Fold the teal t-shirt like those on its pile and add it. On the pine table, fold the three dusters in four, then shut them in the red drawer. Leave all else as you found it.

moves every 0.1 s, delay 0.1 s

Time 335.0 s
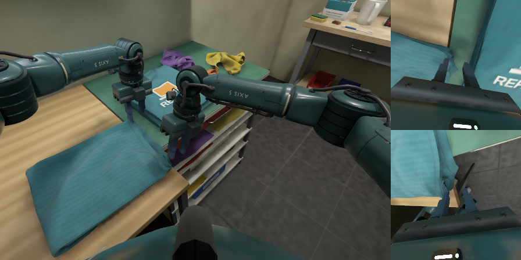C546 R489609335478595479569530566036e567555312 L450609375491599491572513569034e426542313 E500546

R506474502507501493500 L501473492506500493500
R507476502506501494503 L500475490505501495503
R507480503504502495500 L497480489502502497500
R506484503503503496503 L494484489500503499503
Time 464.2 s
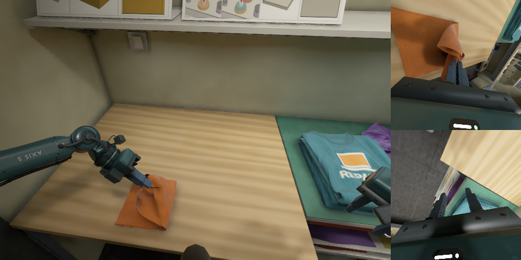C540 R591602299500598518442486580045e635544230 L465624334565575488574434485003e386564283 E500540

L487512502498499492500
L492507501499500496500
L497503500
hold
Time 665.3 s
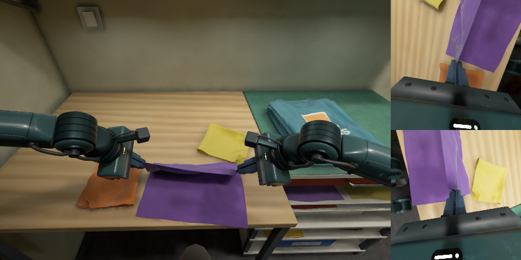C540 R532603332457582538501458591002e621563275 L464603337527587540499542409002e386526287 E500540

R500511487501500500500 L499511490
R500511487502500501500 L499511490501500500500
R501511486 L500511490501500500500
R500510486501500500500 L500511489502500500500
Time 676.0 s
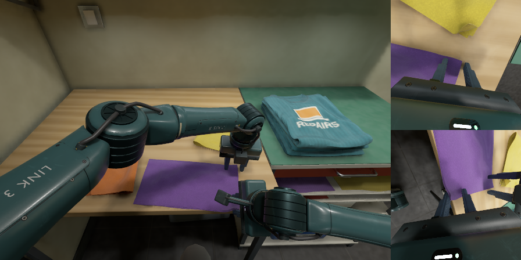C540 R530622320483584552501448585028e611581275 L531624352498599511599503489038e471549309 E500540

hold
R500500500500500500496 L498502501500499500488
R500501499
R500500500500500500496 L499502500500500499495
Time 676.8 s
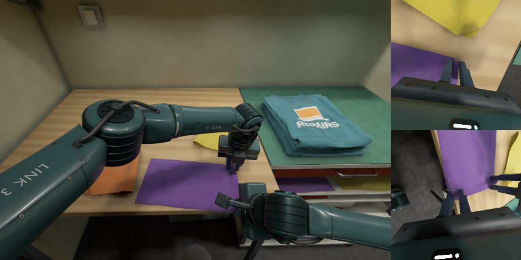C540 R530622318483584552501447585015e611581274 L530624352497599511599504490017e470549309 E500540

R500501499
R500500500501500500497 L499502500500500500496
R500501499 L498502500
R500501500500500500497 L498503500499500499497
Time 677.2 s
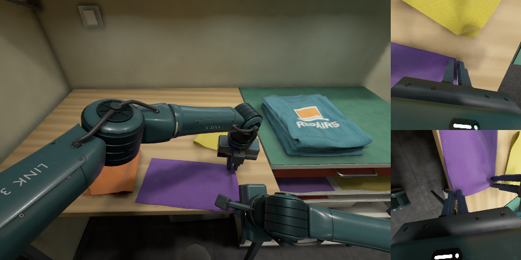C540 R530623318483584552501447585007e611582274 L530624352497599511599504490010e469548309 E500540

R500502498
L498502500500500500500
R500503498
L498503501
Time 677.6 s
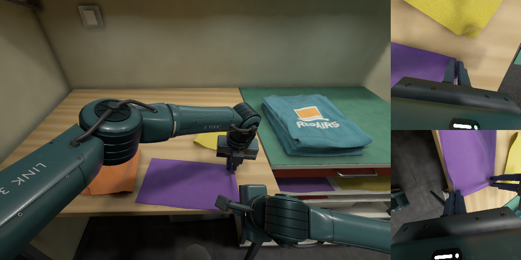C540 R530623318483583553502447585004e611582274 L529624352498599511599503490009e468548310 E500540

hold
hold
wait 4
R500502498
hold
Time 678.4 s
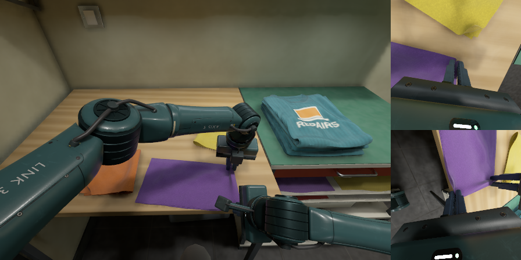C540 R530623317483583553502446584004e611582274 L529624352498599511599503490009e468548310 E500540

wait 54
L499502501
R500501500
L499501501
R500500500
L500500501
R500500499
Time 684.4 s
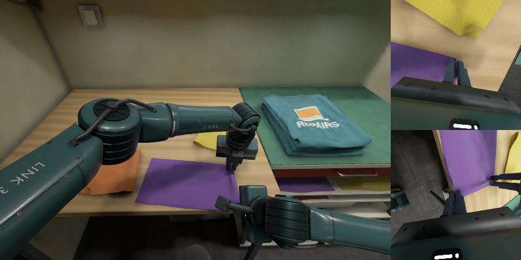C540 R530623317483583553501447585004e612582274 L529624352498599510599503490009e468548310 E500540

hold
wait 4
R499498500500498499500 L499497500
R498493501500496497500 L497493500500500499500
R496487501501492495500 L495487501500500497500
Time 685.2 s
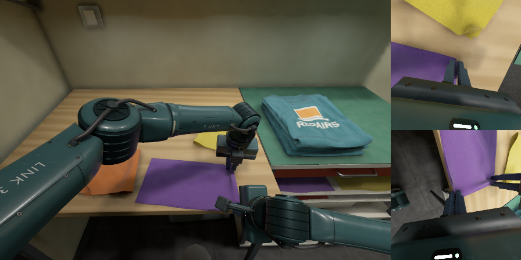C540 R529622317483583553500447585004e611582274 L529623352498599511599503490009e468548310 E500540

R494481502501488493500 L493482502500500496500
R493480502501487492490 L492482502500500496500
R492481502502487492500 L491483502499500496500
R490483501503486492500 L490484501499500496500
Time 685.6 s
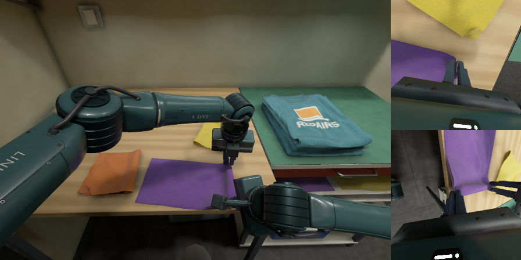C540 R527615318483584551482446582003e609578280 L526616352503599511599498490009e460543312 E500540

R488484502503486491500 L488485501500500496500
R486484502503486491500 L488486502500500496500
R484485502502485491500 L487487502499500497500
R484487501502485491500 L486488502499500497500
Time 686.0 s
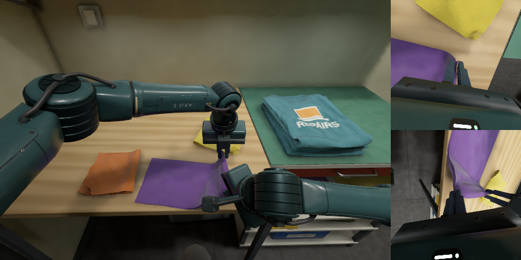C540 R522608319483584551458447573003e604575288 L521609353509599510599492490009e451539314 E500540

R483488501503485491500 L486489502500500496500
R483489501503485491500 L486490502500500496500
R483491501503486492500 L486492503500500497500
R485493501503486491500 L486494503500500497500
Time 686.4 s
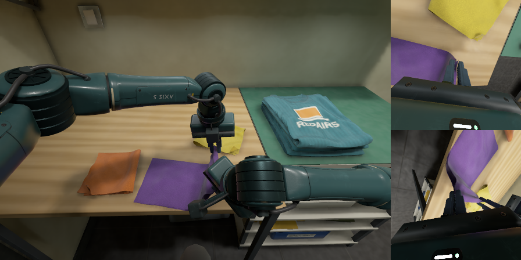C540 R514602319484584551435452559003e596570296 L515604353515599509599486490009e442537314 E500540

R485494501502486491500 L487495502500500497500
R485494501502485491500 L487496502500500497500
R485495501503485490500 L486496502500500497500
R485496500503486490500 L486497502499500497500
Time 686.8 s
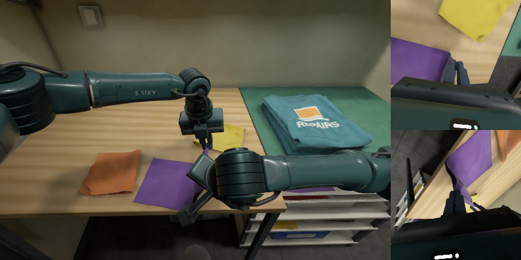C540 R508599320484585551418460541003e589566302 L509602354519598509598482490007e434537313 E500540

R485496500503486491500 L486497503499500497500
R485496500503486491500 L486497503500500497500
R485497500502486491500 L486497502501500497500
R485498500502486490500 L487498502500500497500
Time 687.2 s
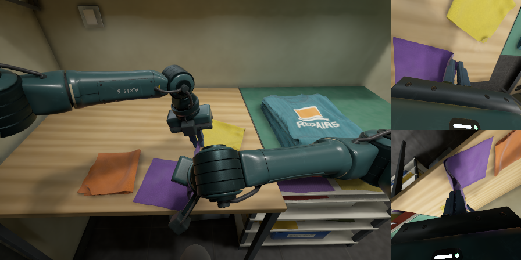C540 R501598321486584552406472520003e581561307 L503600355524597508597477490007e426537312 E500540

R485498500502486490500 L487499503500500497500
R485499500502485491500 L487500503500500497500
R485500500502485491500 L487500502500500498500
R486501500502486491500 L487501502500500498500
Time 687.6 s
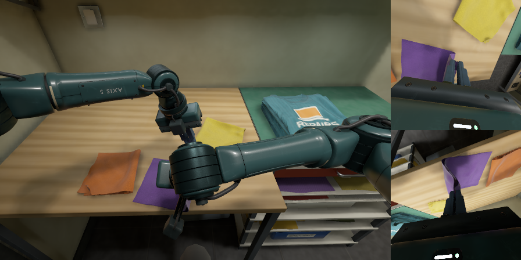C540 R494597321487584553401486497003e573556310 L497600355528596507596473490007e420538310 E500540

R486501500502486492500 L488502503500500497500
R486503500502485491500 L488503503
R486504501502485491500 L488504502499500498500
R486505500501485491500 L488505502499500497500
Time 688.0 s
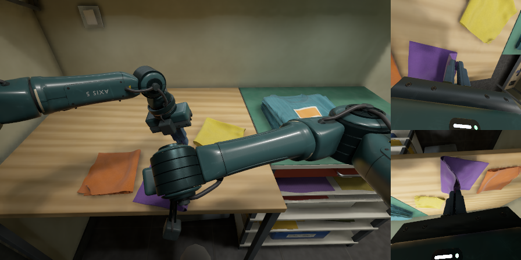C540 R488597322487584553403501475003e567552312 L491600356531595507595470490007e414539308 E500540

R486506501501485491500 L488506503
R486507501502485492500 L488507502500500498500e491502496
R486507500502485492500 L489508502500500497500
R486508500502486491500 L489508502
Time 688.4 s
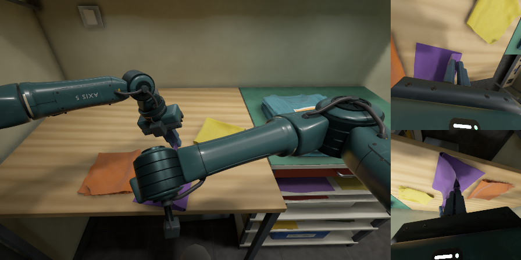C540 R482600323487584553412515454003e560549313 L486603356535594505594466490007e410541306 E500540

R487509501502487492500 L489508502499500498500
R490507500501489494500 L492507502
R494504500500493496500 L495505501500500499500
hold
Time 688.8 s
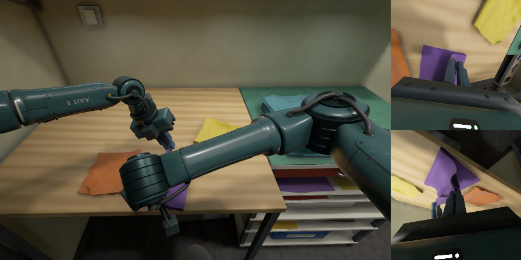C540 R477603323487584553426527439003e555547313 L482606357538593504592463490007e406543305 E500540

R499501499500499500500
L501500501
hold
hold
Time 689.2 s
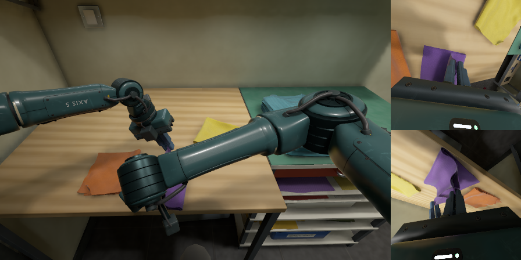C540 R476604323487584553428529437003e554547313 L481606357538592504592463490007e406544304 E500540

R498501499500498500500 L499501501
R495502499500496499500 L498502501500500499500
R491505500500493497500 L495504501500501498500
R488508500501490495500 L493506501500501498500
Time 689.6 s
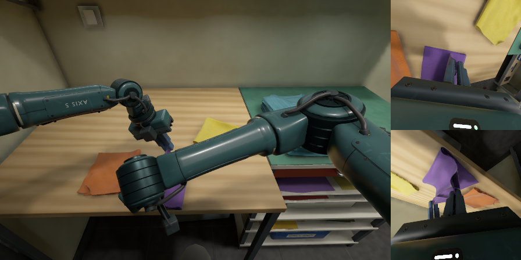C540 R474605323486584553431530434003e553547313 L480607357539592504592462490007e406544304 E500540

R488510499501489495500 L492508502500501498500
R487510499501489495500 L492509502500501498500
R487510499501489495500 L493508502500501498500
R487510499500489495500 L492509503499501498500
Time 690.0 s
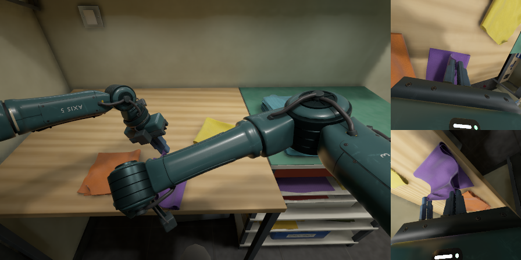C540 R469609324486584553444537426003e548546312 L477611357541591503591459488007e403547303 E500540

R488511500500489495500 L492509503499501498500
R488511499500488496500 L493509503500501498500
R489511499501488496500 L493510503500501498500
R489512499501487496500 L493511503500502498500
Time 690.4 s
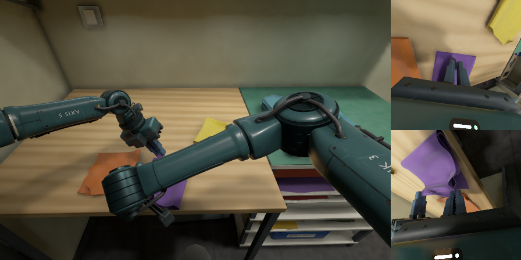C540 R465614324483584551460542418003e544547312 L473615358544590500589457487007e402549302 E500540

R488512500500487495500e493505498 L493512503499502498500
R489511500500488496500 L494511503499501497500
R491508499500490497500 L496508503
R494505498500493499500 L497505502500500499500
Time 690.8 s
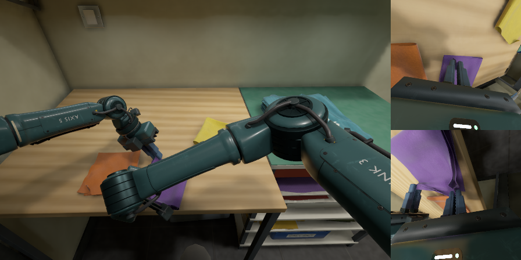C540 R461619325481585550478546414003e541548311 L470620358547588497587453486007e402553301 E500540

R497503498 L500502502
hold
R498501498499499500500
L501501501
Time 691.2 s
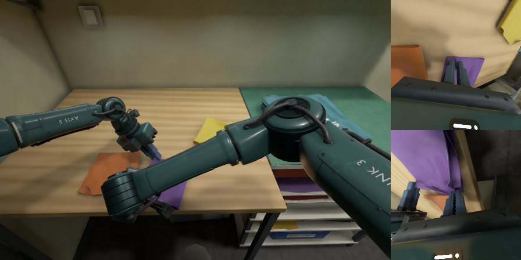C540 R460620326480584550481547413003e540548311 L469620359547588497587453485007e402554301 E500540

R499500497
hold
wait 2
R498500496 L502500502501500499497
R498500495498499501510
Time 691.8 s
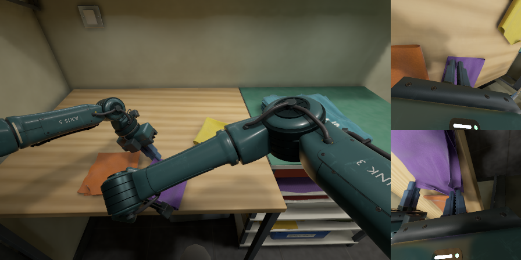C540 R460620325480585550482546413003e540548311 L469621359547588497587453485007e402554301 E500540

R497500493497499501504 L502500503501500500500
R497500492497499500507 L501499503501500501509
R500499497497500500500 L500500501500500502500
R500499499497500500510 L499500500500500502513
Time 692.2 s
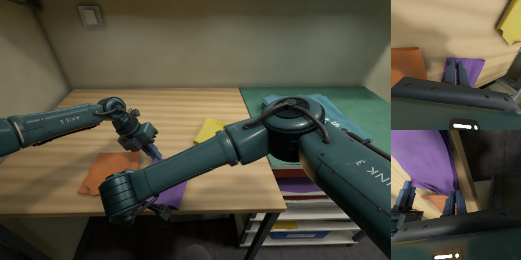C540 R459620323479586547482544412008e539548311 L470621360547588498587454485008e403554301 E500540

R501499500497500500500 L498499500501500503500
R500498499497500500500 L498499500501499503500
R500498497495500500500 L497499500501499505500
R500500495494500500500 L495500500501500507500
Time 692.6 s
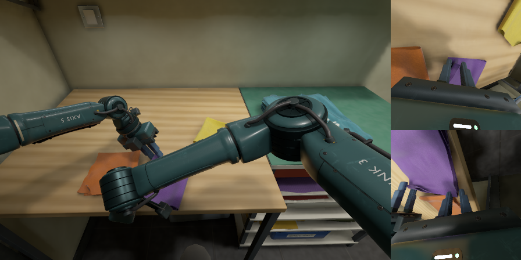C540 R459619322479588543482540410018e540548311 L469620360543590499589457485021e403553301 E500540

R499500493493500500500 L494499501501500507500
R498500491493500500500 L493499501501500507500
R498500490493500500500 L491500501501500507500
R498501489493500500500 L491499501501500507500
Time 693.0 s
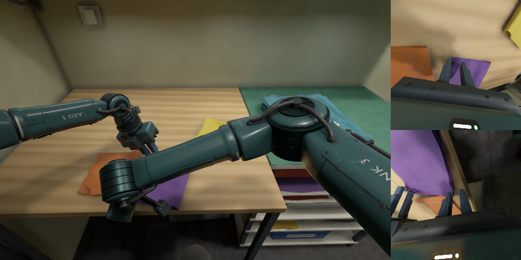C540 R459619319479592534482530406018e541548311 L466620360533594501593467484021e404550302 E500540

R498501491495500500500 L493499501501500506500
R499500494497500500500 L496500500
L498500500500500502500
R500500499 L499500500500500501500
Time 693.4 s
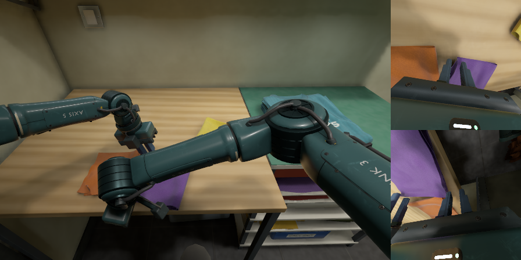C540 R458619316479594527483523404018e541549311 L463620360526597502595475484021e404548303 E500540

hold
hold
hold
R502497500499503501503 L499497500500500501500
R505492499498506502506 L497492500500500502504
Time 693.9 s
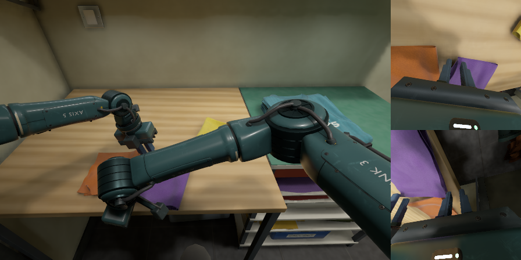C540 R458619315479594526483523404018e541549311 L463620360525597502596476484021e404548303 E500540

R510484497497511503500 L495485500500500504500
R514478495496515504504 L493480500500501505500
R517480496495516504500 L493480500501501505500
R517484498495517504500 L493483499501500505503
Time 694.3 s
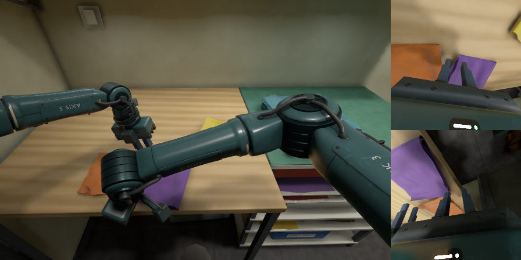C540 R462612314479594525466517407028e546547312 L461614360520598502597481483025e404544303 E500540

R518488499496518504500 L494487499500499505500
R519491500496518504500e518504501 L496490499500499503500
R519493500496517504500 L496491499500499502500
R520494500496517504504 L495491500501499502500
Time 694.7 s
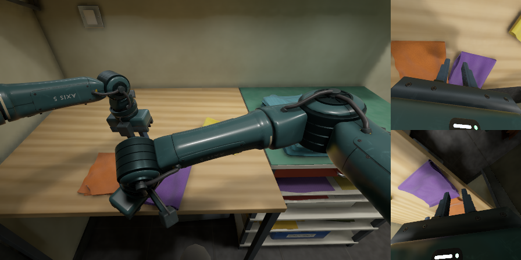C540 R470606314479595525442508419028e554547313 L459607360513599503598487484028e403540303 E500540

R520494500497517504500 L496492499
R520495500497518503504 L497493499501499502503
R520495501496518504500 L497493499
R522495501496517504500 L496493499500499502500
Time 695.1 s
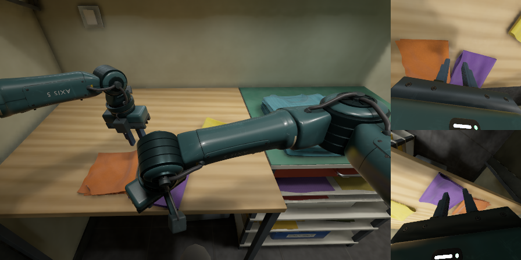C540 R479604314480595525422500438032e563547313 L457604360510599505598490485031e402537302 E500540

R523495501496517504500 L496493499500499502500e499493499
R523495502497518504503 L497494499501499502500e499493499
R523497502497518504500 L497495499501499502500e499495499
R524497502496518504500 L497496499501499502503e499497499
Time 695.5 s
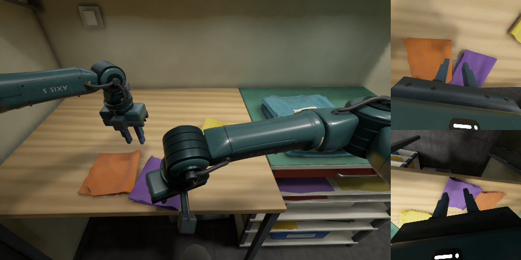C540 R489602314481595525408492461035e573549311 L455601359507600506599493487031e401535301 E500540

R524497503496517504500 L497496498e499496499
R524497503497517504503 L497496498500499502500
R525498504497517503500 L498496499501499502500
R526498505496517503500 L499498498501499502500
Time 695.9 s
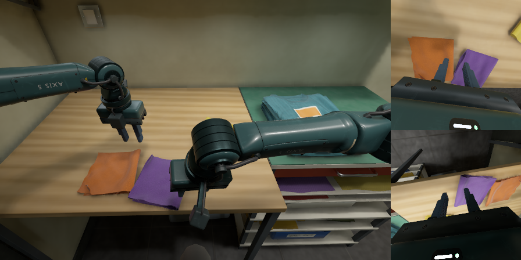C540 R500600315481595525402484488038e584550308 L454599359505600507599496488034e401533301 E500540

R527499505496518504500 L498499498
R526500505497517504500 L499499498500499502500
R519500504498512503500
R512500502498508502500
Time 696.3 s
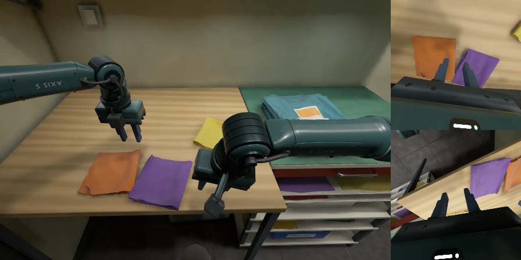C540 R512599317482595525404478515038e596551303 L453598358502600508599499489034e400532301 E500540

R505500501 L499500500
L499500500501500500500
hold
hold
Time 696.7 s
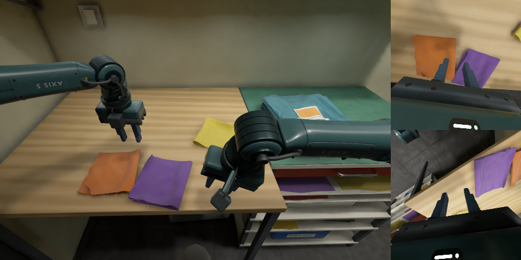C540 R515599318482595524405477522038e599551301 L453598358501600508599500490034e400532300 E500540

R505500500500502500500 L504500498499500500503
R512499499500506501500 L509500495499500501505
R523498499499511504500 L517501490499501501500
R531498498499514506500 L523503486499501501500
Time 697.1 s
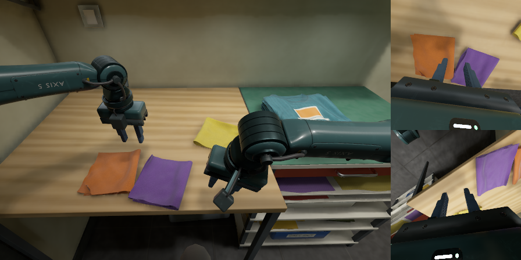C540 R518599318483595525407476526038e601551299 L455598357501600508599500490039e401531301 E500540

R534498498498516506500 L527506485499502501500
R534498498498517505500 L526507485498502501504
R532499498499517505500 L525508486498501501500
R532499498499516506500 L525509486499501501500
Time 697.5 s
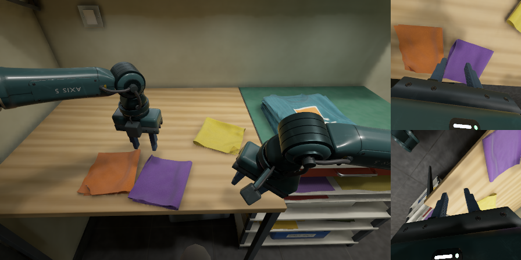C540 R532598317481594527418470548038e615551287 L466600350499600506599502487043e406532304 E500540

R532499498498516506500 L526511485499502501500
R530499498498516506500 L525512486498502501500
R529500498499516506500 L526515486498501502500
R530500498500516507500 L528518485498501502503
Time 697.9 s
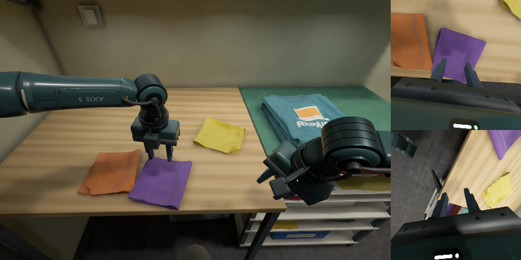C540 R546597316479593530436464567038e626549272 L477605344497600504599503485043e414534308 E500540

R529500498500516508500 L528521485498502502500
R526500498500515507500 L524523487499502502500
R523500498500514507500 L515522491
R519500499500512506500 L506519497499501501500
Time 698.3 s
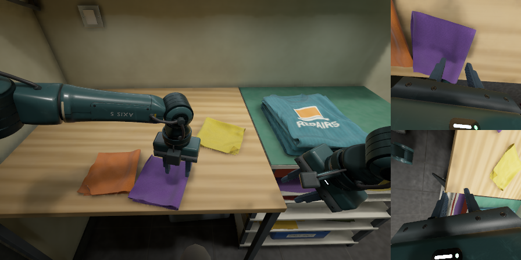C540 R559597315477591535458458581038e633546254 L489614338494600502598507482046e425538312 E500540

R515500499500509505500 L501517500
R513500499500508505500 L500514500
R509500499500506504500 L499511499
R505500499500504502500 L500508500
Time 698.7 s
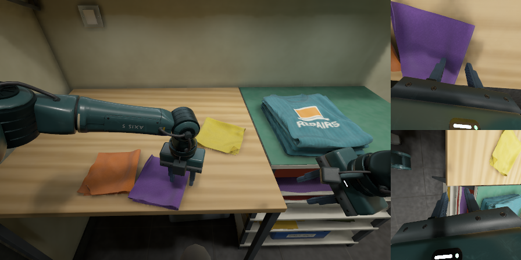C540 R566597314475589539475455586038e635542243 L490622337492600501598507481046e428543312 E500540

R503501499 L500505501
R502501500499501500500
hold
R500499501500500500500
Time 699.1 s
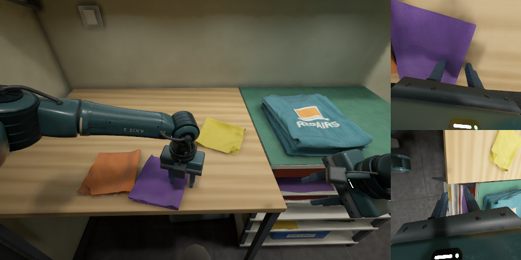C540 R568598313475588540479455587038e635542241 L490624337493600501598507481046e428544313 E500540

hold
R500500500
L500501500500500500497
hold
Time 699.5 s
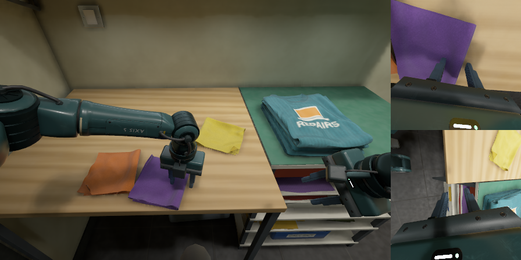C540 R568597314475588540479455587038e635542241 L490624337493600501598507481046e428544313 E500540

L499502500500500500493
L498501500
L497501500500500500495
L497502501
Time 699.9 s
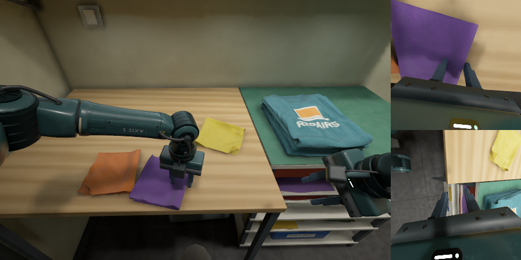C540 R568597314475588540479455587038e635542241 L490623337493600501598508481036e428544312 E500540

L498501501500500499494
L498501500
L498502500500500500495
L498502500
